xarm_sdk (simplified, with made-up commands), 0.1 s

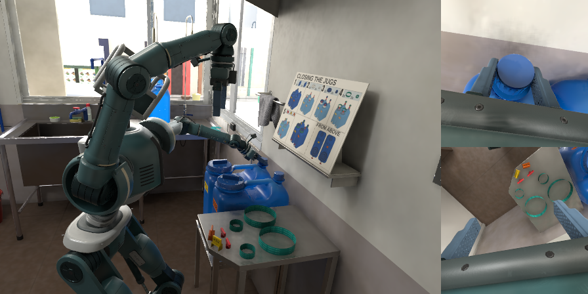R 352 -24 1316, 0 0 -100, 0 100 0, 110. L 527 646 909, 80 25 -55, 30 -95 0, 48. Base. Camera 467 -880 1482, -12 94 -32, 99 14 6
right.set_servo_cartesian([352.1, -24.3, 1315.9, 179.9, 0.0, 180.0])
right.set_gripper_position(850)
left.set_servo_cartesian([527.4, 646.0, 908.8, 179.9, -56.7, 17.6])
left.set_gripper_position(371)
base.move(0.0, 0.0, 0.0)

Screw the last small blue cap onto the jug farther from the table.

right.set_servo_cartesian([351.8, -23.7, 1316.0, 179.9, 0.0, 180.0])
left.set_servo_cartesian([525.7, 644.9, 907.3, 180.5, -56.8, 9.4])
left.set_gripper_position(287)
base.move(-0.1, 0.0, 0.0)
